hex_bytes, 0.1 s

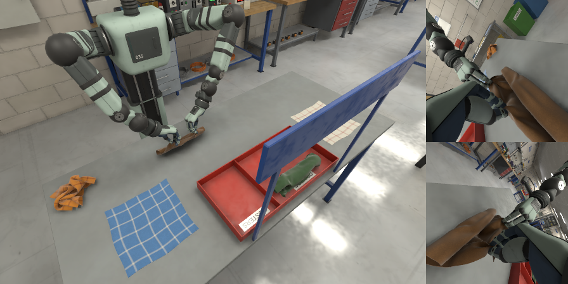R -184 677 652, 15 99 -8, 75 -7 66, 0, tips 12 40 104, 18 51 105, 4 50 105, -11 46 102. L -98 676 731, 4 99 -16, 76 7 65, 0, tips 12 -32 105, 18 -42 106, 4 -42 105, -11 -38 102. Base. Camera 770, -1 72 69, 100 1 0

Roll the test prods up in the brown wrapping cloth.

8377FC7F78007D47FCFE18008008008008008008008008008008008008348007F48017D5804FFF800800800800800800800800800800800800800800800
